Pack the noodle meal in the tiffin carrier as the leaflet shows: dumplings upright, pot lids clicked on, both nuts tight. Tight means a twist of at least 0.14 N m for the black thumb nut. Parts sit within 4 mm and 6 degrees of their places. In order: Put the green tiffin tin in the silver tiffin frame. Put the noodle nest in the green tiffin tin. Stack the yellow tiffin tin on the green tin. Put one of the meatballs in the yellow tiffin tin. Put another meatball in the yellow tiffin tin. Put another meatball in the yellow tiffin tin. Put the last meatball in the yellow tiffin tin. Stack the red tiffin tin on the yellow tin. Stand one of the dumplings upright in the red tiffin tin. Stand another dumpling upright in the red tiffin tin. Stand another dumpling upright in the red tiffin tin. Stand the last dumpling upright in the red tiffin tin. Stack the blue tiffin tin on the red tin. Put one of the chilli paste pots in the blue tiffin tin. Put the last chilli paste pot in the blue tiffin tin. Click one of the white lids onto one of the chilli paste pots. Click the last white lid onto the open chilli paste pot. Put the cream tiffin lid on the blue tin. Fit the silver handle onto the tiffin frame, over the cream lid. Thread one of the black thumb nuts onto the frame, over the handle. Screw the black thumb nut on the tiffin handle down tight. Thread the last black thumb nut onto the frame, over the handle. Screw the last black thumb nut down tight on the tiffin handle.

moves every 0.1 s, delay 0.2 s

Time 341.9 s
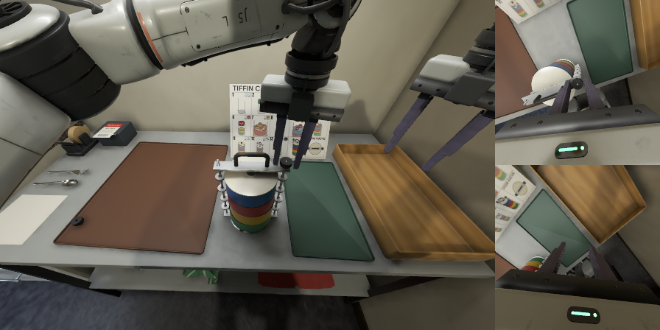C545 R581562317500600500560500420060e623520261 L518568320500600501599500484034e446514300 E500545

hold
hold
L500500500500501500489
hold
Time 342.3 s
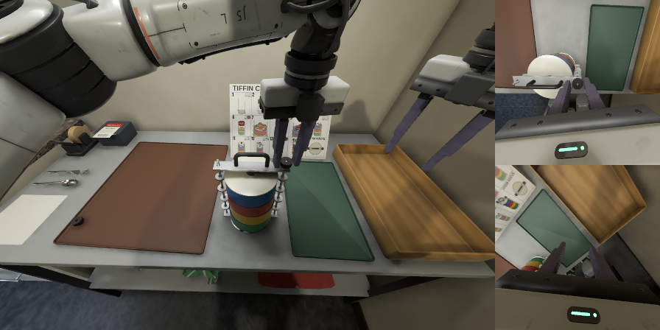C545 R581562317500600500560500420060e623520261 L518568320500600500599500513034e446513299 E500545

hold
hold
L500500500500503500500
L500500500500517500500
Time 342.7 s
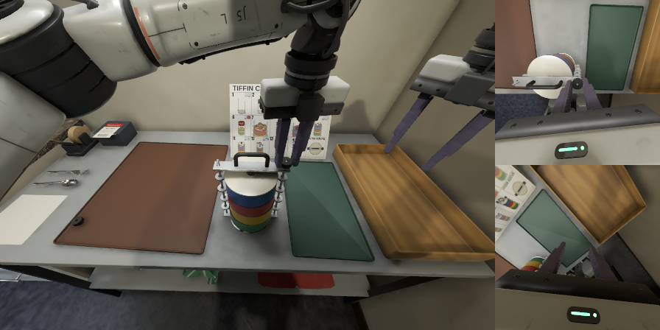C545 R581562317500600500560500420060e623520261 L518568320500600500599500512026e446513299 E500545

L500500500500533500495
L500500500500540500500
L500500500500541500500
L500500500500542500500
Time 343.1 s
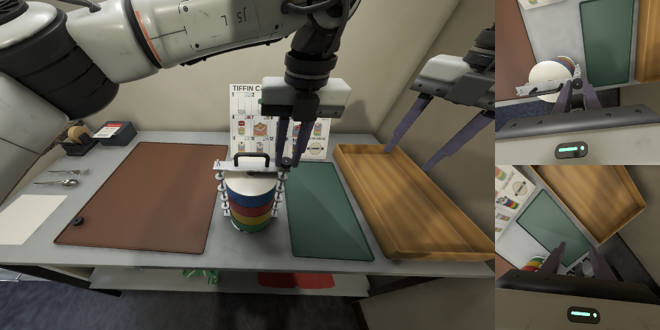C545 R581562317500600500560500420060e623520261 L518568320500600500599500486026e446514300 E500545

L499500500500539500500
L499500500500524500500
hold
hold
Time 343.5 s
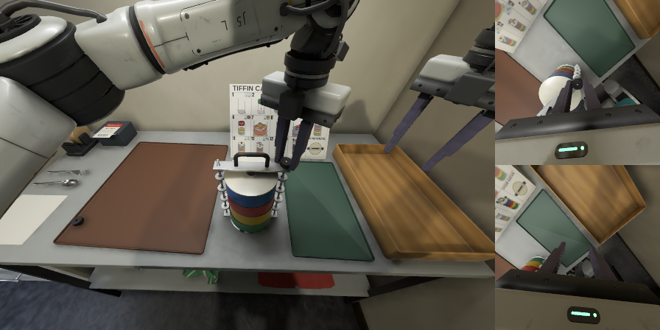C545 R581562317500600500560500420060e623520261 L518568320500600500573500432027e446517301 E500545

L500500500500501501500
hold
hold
L499500500500511500500e499497499
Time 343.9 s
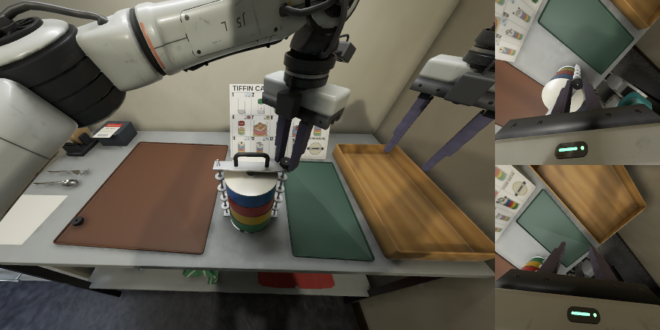C545 R581562317500600500560500420060e623520261 L518568320500600500568500427027e447517301 E500545

L499500500500519500500
L500500501501513500500
L500500501500505500500
hold
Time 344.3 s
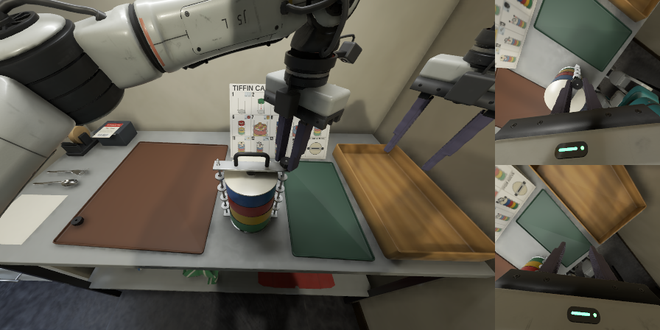C545 R581562317500600500560500420060e623520261 L518568319500600500557500418027e446516300 E500545

hold
hold
L499500500501500500510
L499500500501500500507
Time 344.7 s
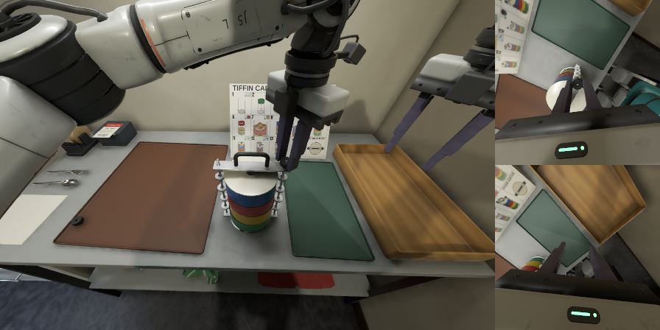C545 R581562317500600500560500420060e623520261 L518568320500600500554500416026e447516300 E500545

L499500500500500500500
hold
hold
hold
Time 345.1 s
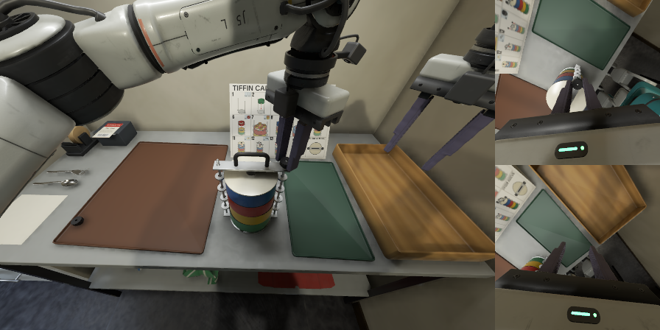C545 R581562317500600500560500420060e623520261 L517568320500600500554500416033e446516300 E500545

L501495500
L501487500
L500479500
L500474500
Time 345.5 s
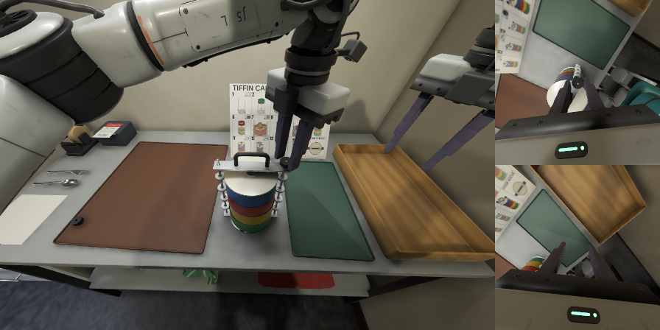C545 R581562317500600500560500420060e623520261 L517566320500600500554500416033e446516300 E500545

L500479500
L500490500
L500498500
hold
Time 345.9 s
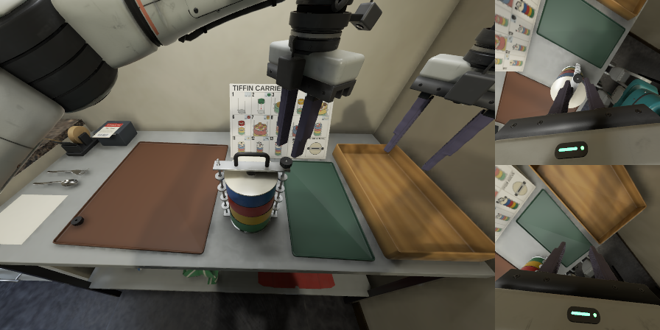C545 R581562317500600500560500420060e623520261 L517557320500600500554500416033e448511298 E500545

hold
L488500496500495500510
L474500492500489500500
L462500488500483500500e457489499
L453500485499479500500e449487495
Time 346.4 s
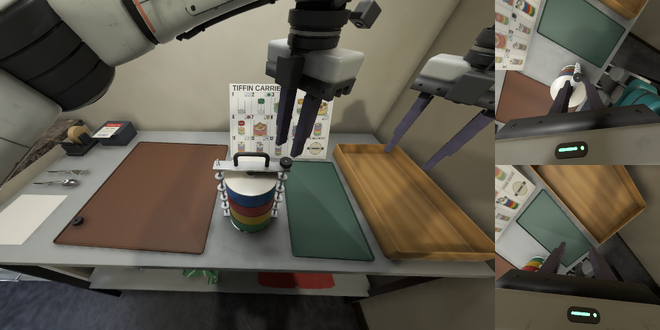C545 R580562317500600500560500420060e623520261 L515557319500600500557500418033e446511298 E500545

L450500484499478500500e447494493
L449502485499478500500e449499491
L450504487499477500500e450501488
L450507489499477501500
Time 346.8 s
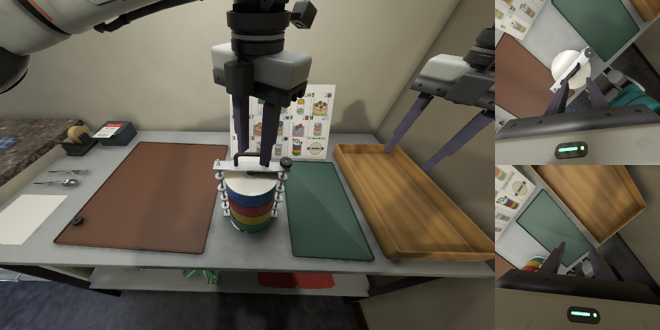C545 R581562317500600500560500420060e623520261 L496557313501600501578500438043e424507297 E500545

L450512492499477501500
L451516495499477501500
L452520499499478501500
L453522501499478500500e460514477
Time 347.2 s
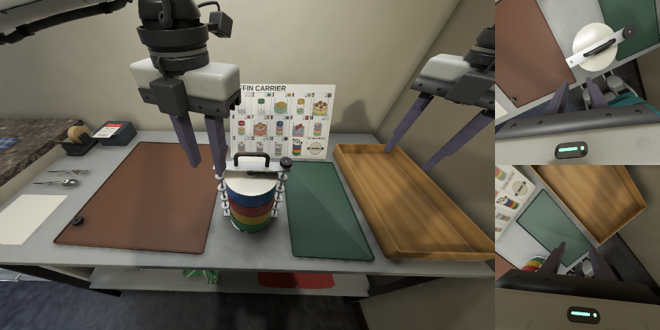C545 R581562317500600500560500420060e623520261 L474561308501600501595500469043e402509291 E500545

L453523502499478500500e462514474
L452524502500478501500
L453524502500477501500
L453524502500477501500
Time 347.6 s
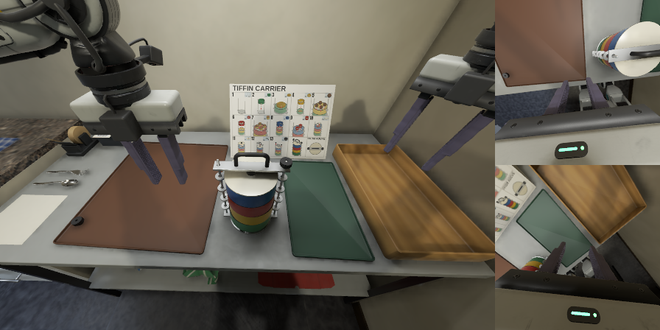C545 R581562317500600500560500420060e623520261 L453570308501600500600499503043e383516280 E500545

L453524502500478501500
L453524502499478500500
L453524502500478500500
L453524502500478501500
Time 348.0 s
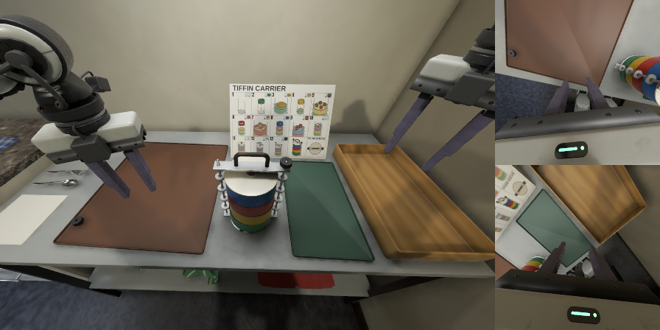C545 R581562317500600500560500420060e623520261 L431581309500600501593499538043e370525267 E500545

L453524502500478501500
L453523503500478501500
L453523502500478501500
L453524502500477501500
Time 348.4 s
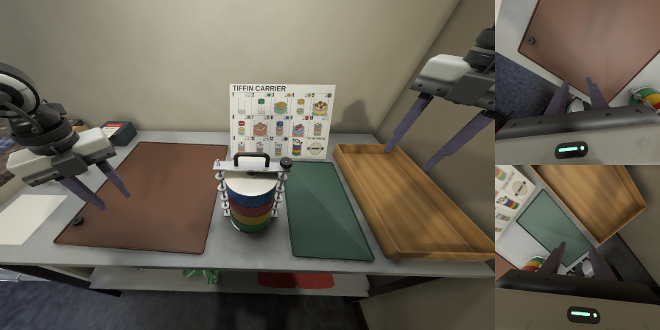C545 R581562317500600500560500420060e623520261 L410592310501600500574499567043e362533253 E500545

L453524502500477500500
L453524502501478500500
L453524502501478501500
L455523502500479501500
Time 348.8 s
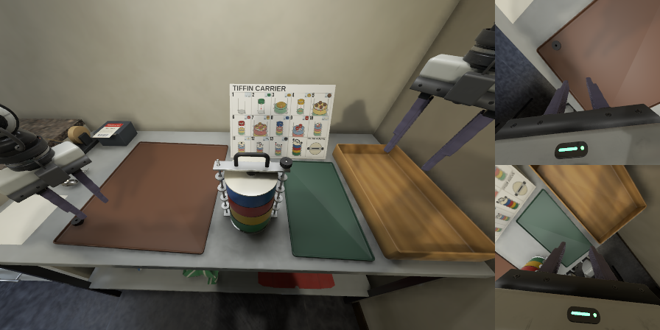C545 R581562317500600500560500420060e623520261 L389603311501600499546500589043e359537242 E500545

L463519502500482501500
L472514502500486501500
L481509501501491501500
L489505500501495500500
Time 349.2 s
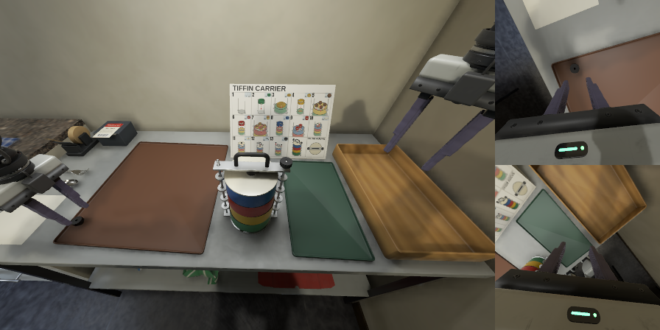C545 R581562317500600500560500420060e623520261 L370613312501600500516500599043e358539238 E500545

L494503500
L498501501500499501500
hold
L500500500500500500500
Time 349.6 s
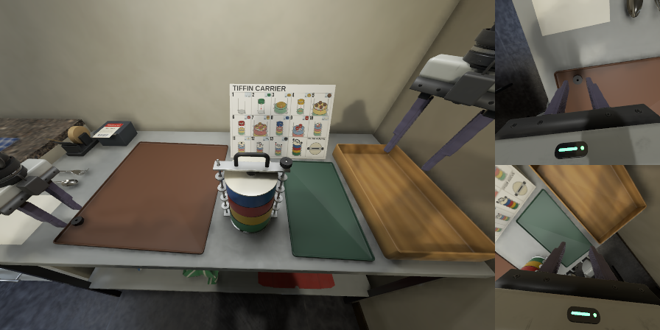C545 R581562317500600500560500420060e623520261 L364616312501600500506500600043e358539238 E500545

L500500500
hold
L500501500
L501508500
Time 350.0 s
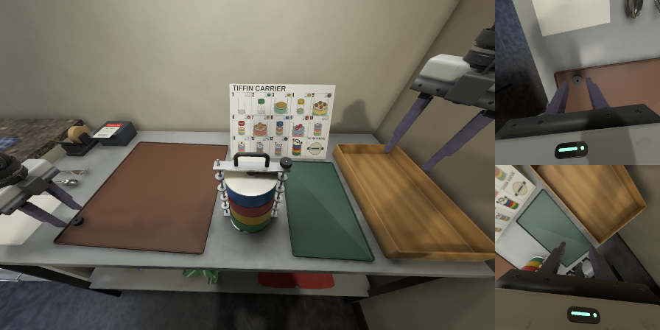C545 R581562317500600500560500420060e623520261 L364616312500600500506500600043e358539238 E500545

L501515500
L501518500
L501516500
L500509500
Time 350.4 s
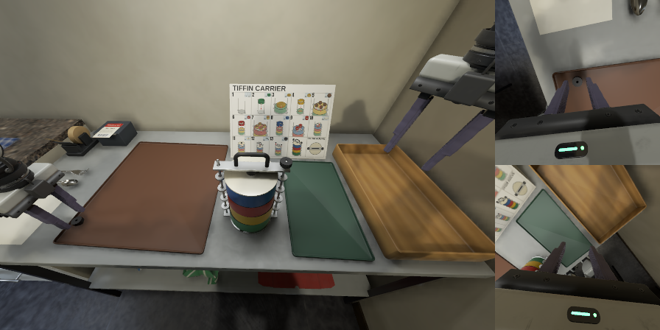C545 R581562317500600500560500420060e623520261 L364621312500600500506500600043e358540238 E500545

hold
L500500500
hold
L500500500500500500479
hold
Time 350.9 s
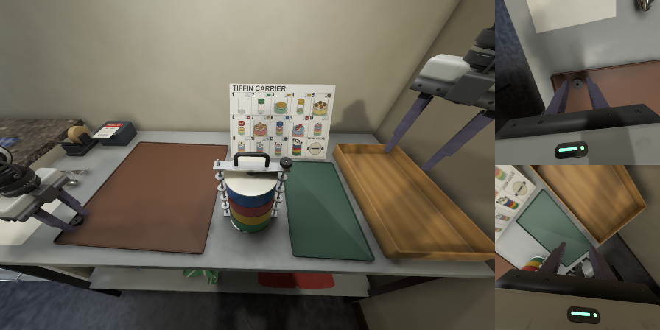C545 R581562317500600500560500420060e623520261 L364624312500600500506500600043e358540239 E500545

hold
hold
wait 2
L502498500500499500500
L509487501500492500495
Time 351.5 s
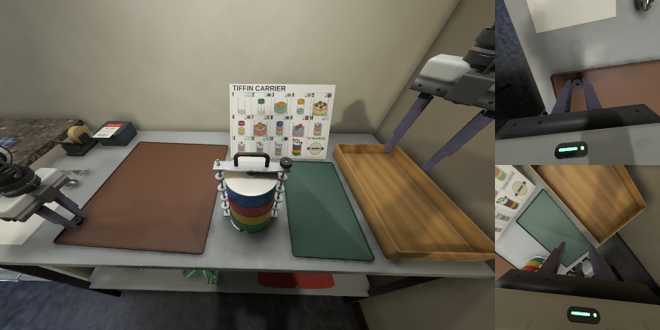C545 R581562317500600500560500420060e623520261 L364624312500600500506500600026e358540239 E500545

L517475502500484500500
L531472502500473500500
L542473503500464500500
Re500500500 L546474504499461500500e503492515
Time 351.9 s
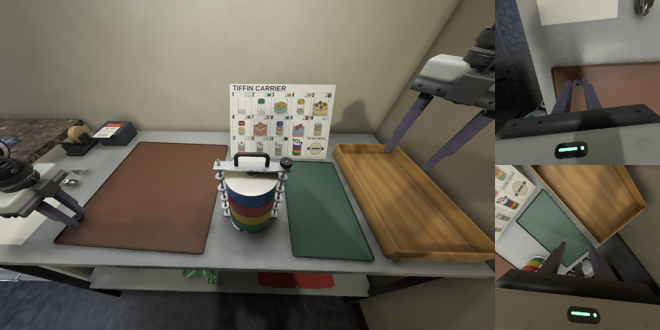C545 R581562317500600500560500420060e623520261 L368618313500600500493500600026e358539239 E500545

L546475504499460499500
L545475503500459499500
L546476502500459499500
L546475504500459499500
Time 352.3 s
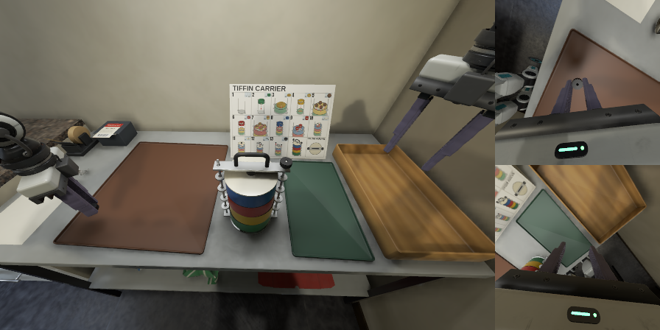C545 R581562317500600500560500420060e623520261 L387606314499600500439499579026e359537244 E500545

L546475504500459499500
L546475504500459499500e513485529
L545475503500459500500e516481530
L545475504500459500500
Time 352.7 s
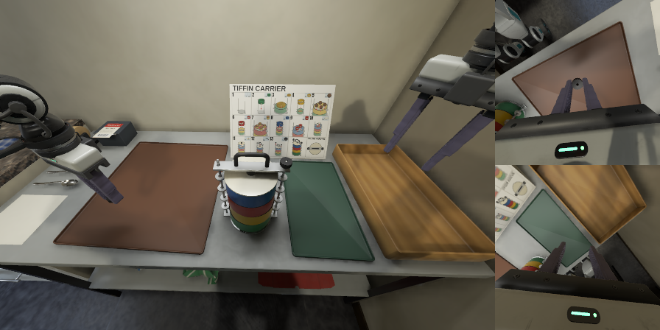C545 R581562317500600500560500420060e623520261 L408595316500600501404500528026e363533255 E500545

L546475504500459499500
L546475504500459499500
L545475503500459499500
L546475503500459499500
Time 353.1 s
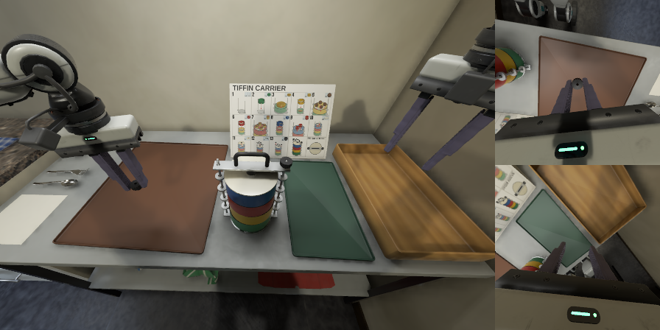C545 R581562317500600500560500420060e623520261 L428583317499600501406500466026e371525269 E500545

L546475504500459499500e532474523
L545475504500459500500
L545475504500459500500
L546475504500459499500
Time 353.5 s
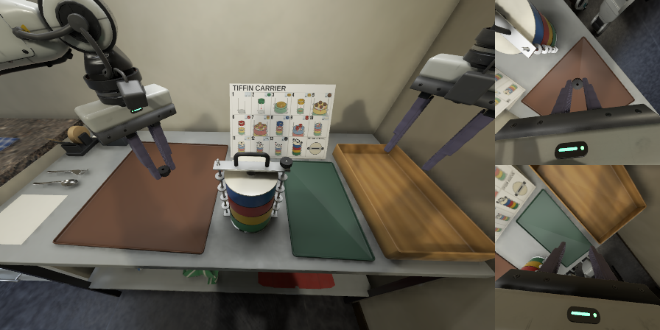C545 R581562317500600500560500420060e623520261 L449572318500600500444500417026e385515281 E500545

L544476503500460499500
L534483502500468499500e530479505
L523491502501477499500e522479498
L518496501501482499500e522467487
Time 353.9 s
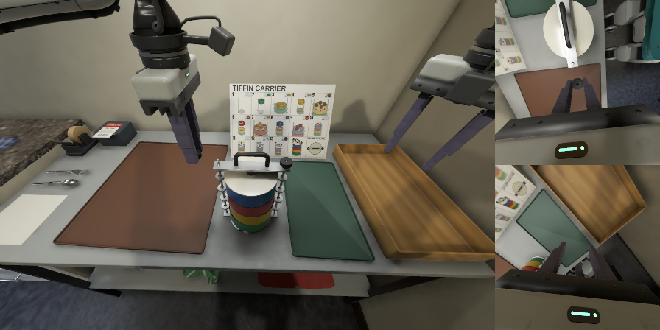C545 R581562317500600500560500420060e623520261 L469561320499600500503500400026e402504288 E500545

L512500501500489500500e518469485
L507504501500495500500e510485493
L503506501e502497498
Le500500499
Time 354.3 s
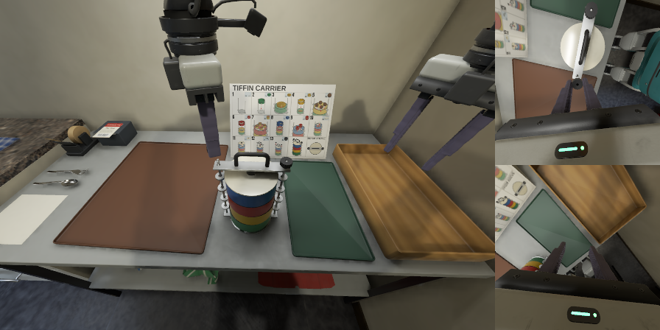C545 R581562317500600500560500420060e623520261 L478559321499600500531500405026e412492285 E500545

hold
L500500500
hold
hold
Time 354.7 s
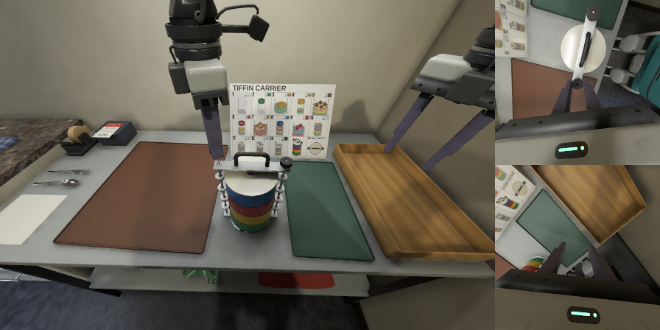C545 R581562317500600500560500420060e623520261 L479560321500600500532500405026e413491284 E500545

hold
L500504500
L499507500
L499508500
L500508500e500499499
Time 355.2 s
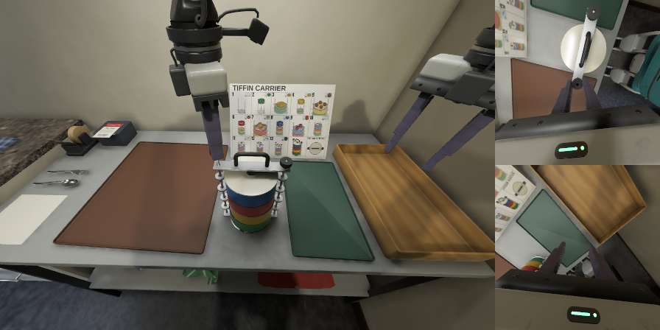C545 R581562317500600500560500420060e623520261 L478561321500600500532500405026e413491284 E500545

L500507501e501498499
L500505500e500499500
L500504500
hold
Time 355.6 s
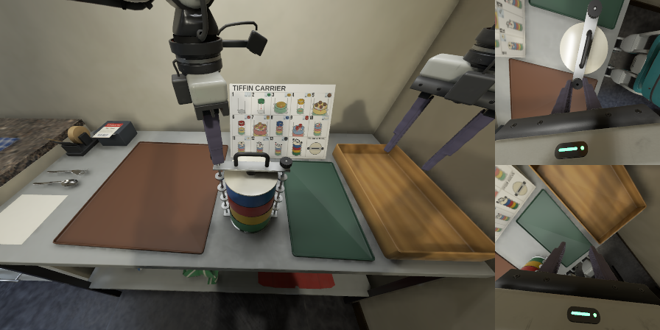C545 R580562317500600500560500420060e623520261 L478565321500600500532500405026e413491284 E500545

hold
L500503500
L499506500
L499506500
L499504501e501498499
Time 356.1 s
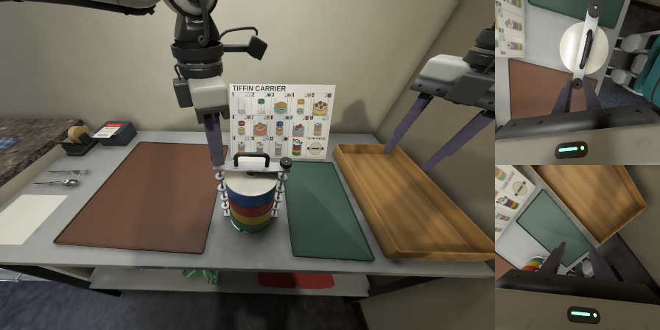C545 R581562317500600500560500420060e623520261 L478566321500600500532500405026e413492285 E500545

hold
L499502501500504500500
L499502501500525500500
L499502500500546500500
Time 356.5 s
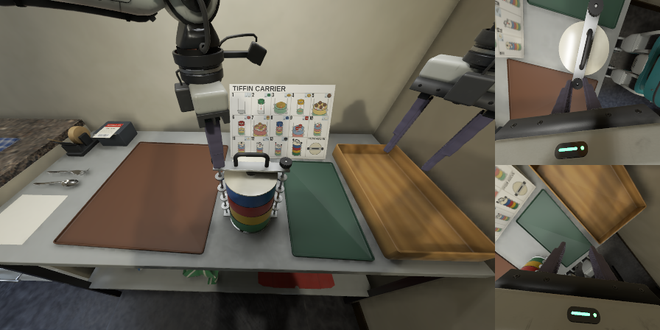C545 R581562317500600500560500420060e623520261 L478567321500600500532500405026e413491285 E500545

L499502500500555500500
L499502500500557500500
L499502500500558500500
L499502500500558500500
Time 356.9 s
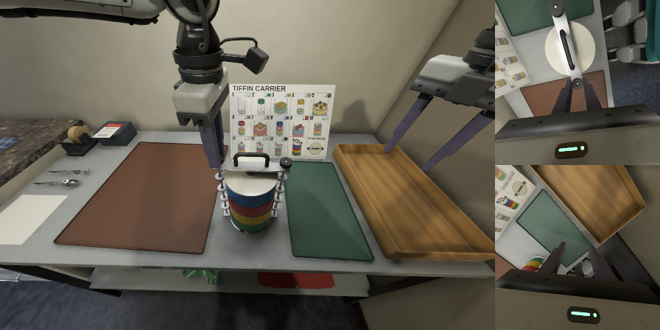C545 R581562317500600500560500420060e623520261 L479567321500600500475500403026e411496287 E500545

L499502500500557500500e496512506
L499502500500557500500
L499502500500557500500
L499502500500558500500
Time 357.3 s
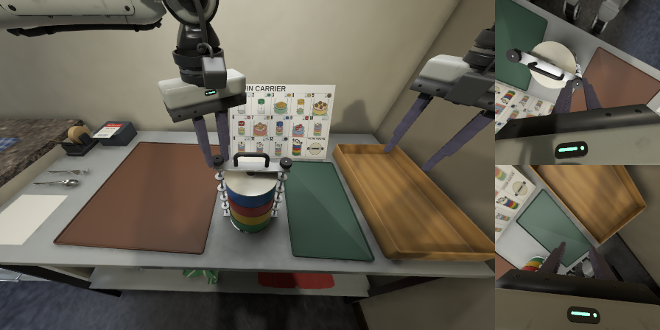C545 R581562317500600500560500420060e623520261 L479567321500600500409500458026e410502290 E500545

L499502500500558500500
L499502500500557500500e499510504
L499502500500557500500
L499502500500558500500
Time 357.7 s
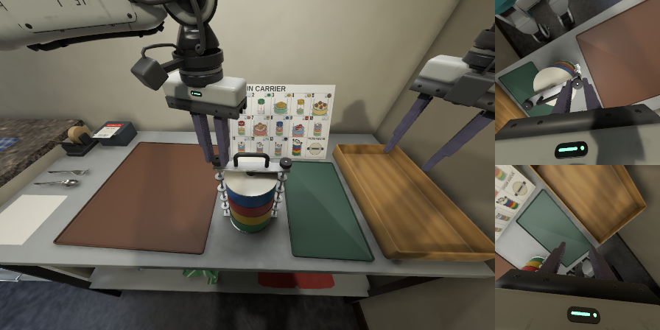C545 R581562317500600500560500420060e623520261 L478567321500600500410500543026e409508293 E500545

L499502500500558501500
L499502500500557501500
L499502501500557500500
L499502501500557500500e499507502
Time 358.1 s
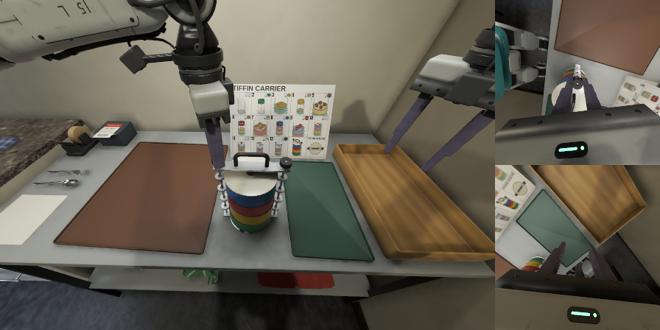C545 R581562317500600500560500420060e623520261 L479567321500600500476500597026e409512295 E500545

L499502501500557500500
L499502501500558500500
L499502501500558500500e500501500
L499501501501557500500
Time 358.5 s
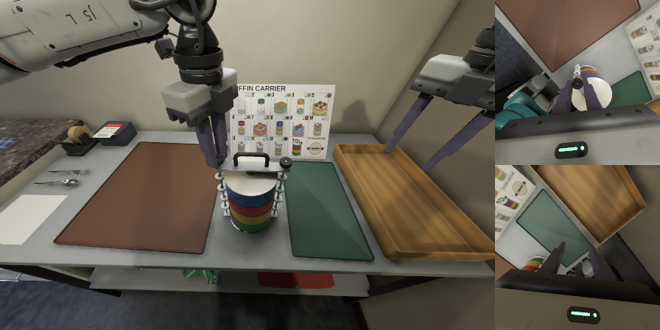C545 R581562317500600500560500420060e623520261 L478567321500600500559500581026e409516297 E500545

L499501501501557500500e499503501
L499501501500557500500e500502501
L499501501500557500500e499498499
L499501501500557500500
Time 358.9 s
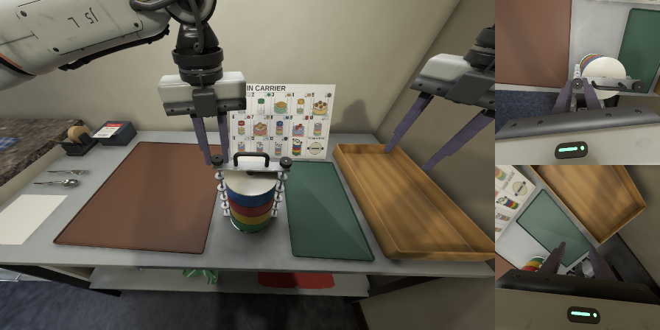C545 R580562317500600500560500420060e623520261 L478567321500600500600500506026e409517297 E500545

L499501501500557500500e499505501
L499501501500553500500
L499501501500532500500
L499501501500511500500
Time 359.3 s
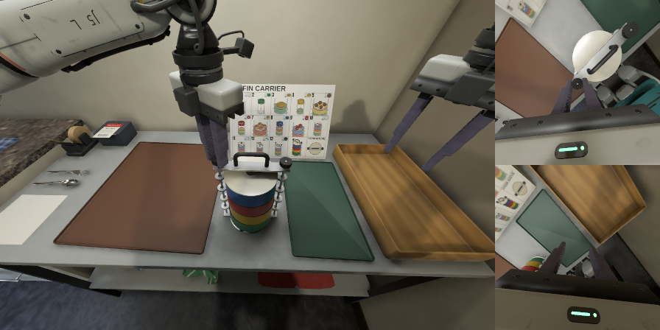C545 R581562317500600500560500420060e623520261 L478567321500600500568500426026e409517297 E500545

hold
hold
L499501501500499500510
L499501501500499500507
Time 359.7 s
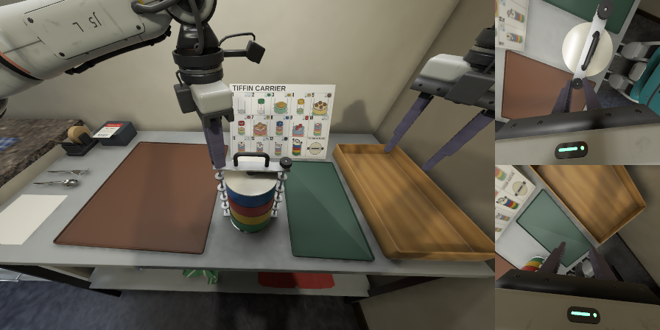C545 R581562317500600500560500420060e623520261 L478567321500600500543500410026e409519298 E500545

hold
hold
L500500500500495500500
L501500499500476500500
L500500500500455500500
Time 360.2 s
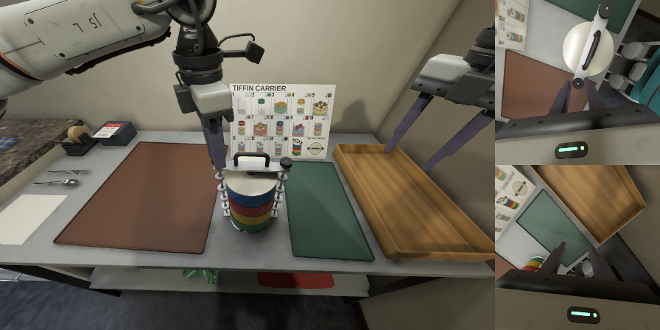C545 R581562317500600500560500420060e623520261 L478568321500600500544500410033e409519297 E500545

L500500500500447500500e498490496
L500499500500445500500
L500499500500445500500
L500500500500445500500
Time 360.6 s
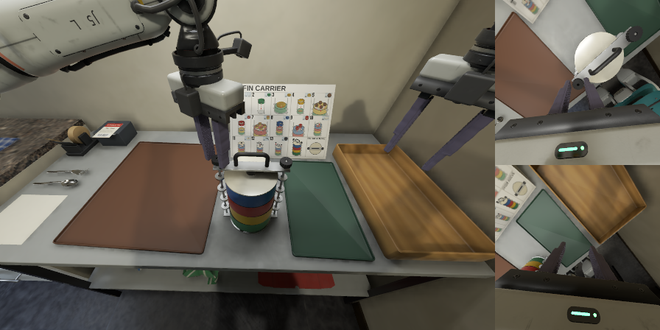C545 R581562317500600500560500420060e623520261 L478568321500600500586500448033e409516296 E500545

L500500500500445500500
L500500500500445499500e499490496
L500500500500445499500
L500500500500445500500
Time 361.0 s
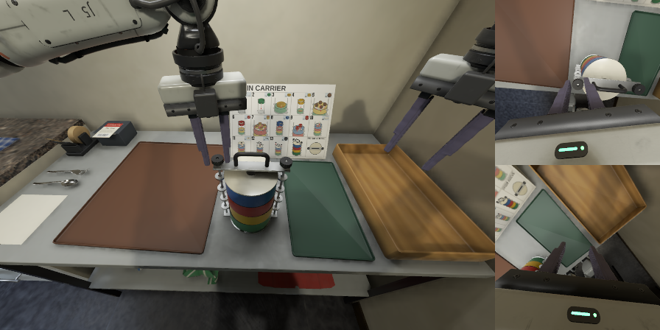C545 R581562317500600500560500420060e623520261 L478567321500600500595500531033e409513295 E500545

L500500500500445500500e501488495
L500499500500445500500
L500499499500445500500
L500500500500445500500
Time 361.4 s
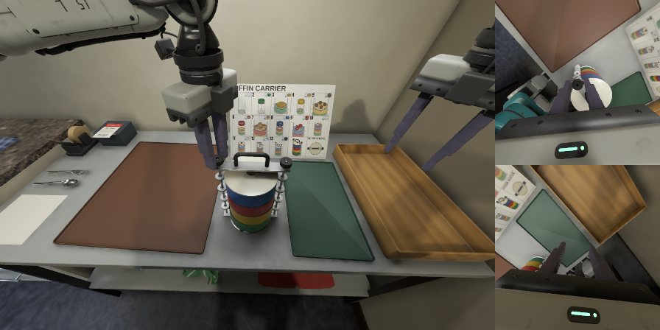C545 R581562317500600500560500420060e623520261 L478568321500600500539500592033e409508293 E500545

L500500500500445499500e501486493
L500500500501445500500
L500500499500445500500
L500500500500445499500
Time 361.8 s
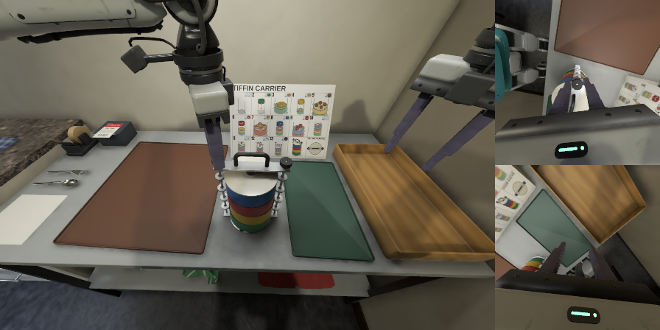C545 R581562317500600500560500420060e623520261 L478567321500600500457500590033e409503291 E500545

L500500501500445500500
L500500500500445500500e506485492
L500499500500445500500
L500499500500445500500
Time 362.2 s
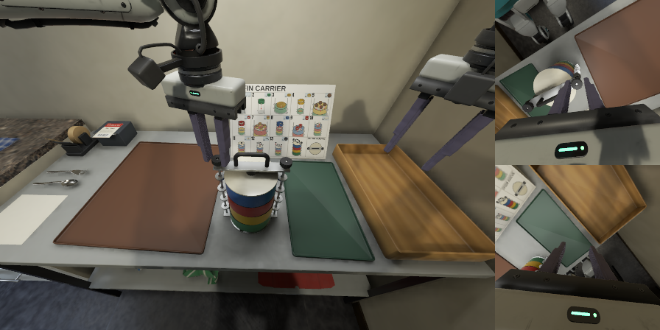C545 R581562317500600500560500420060e623520261 L478568321500600500404500527033e411498288 E500545

L500500500500445500500
L500500500500445500500e508484490
L500500500500445500500
L501500500500445500500
